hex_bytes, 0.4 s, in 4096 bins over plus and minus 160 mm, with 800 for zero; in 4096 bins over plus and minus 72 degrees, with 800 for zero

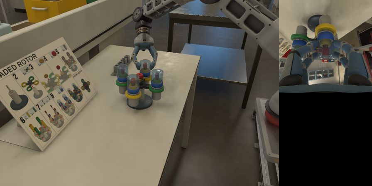R 24 452 978, 4 69 -72, 100 0 5, 38, tips 18 -26 146, 18 28 146, -18 28 146, -18 -25 146. Base. Camera 601, 0 52 85, 100 0 0

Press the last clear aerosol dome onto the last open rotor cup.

7E880F7D5800800800CCE7FE7448378009198627F391285E7FA710859800800800
